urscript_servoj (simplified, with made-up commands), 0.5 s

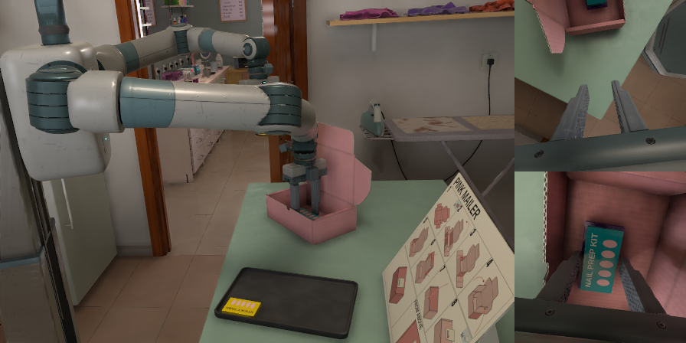R joints 85 9 -111 74 91 -67 -41, 660 -5 33, 0 1 -100, 96 29 0, 60. L joints 103 45 -103 105 100 -78 -16, 607 227 250, 3 -10 -99, -96 -28 0, 36. Torso joints 799. Base. Camera 228 -1166 610, 23 92 -33, 96 -26 -6
right: servoj([1.4755, 0.1607, -1.9352, 1.2873, 1.5809, -1.1703, -0.7202])
right: rq_move(135)
left: servoj([1.8028, 0.7809, -1.8053, 1.8239, 1.7379, -1.3632, -0.2745])
left: rq_move(183)
set_torso([0.799])
set_base([0.000, 0.000, 0.0000])

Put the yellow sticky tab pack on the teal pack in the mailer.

right: servoj([1.5134, 0.1751, -1.9143, 1.3222, 1.5993, -1.2057, -0.7104])
right: rq_move(121)
left: servoj([1.8030, 0.7811, -1.8053, 1.8248, 1.7377, -1.3631, -0.2738])
set_base([0.000, 0.000, -0.0001])
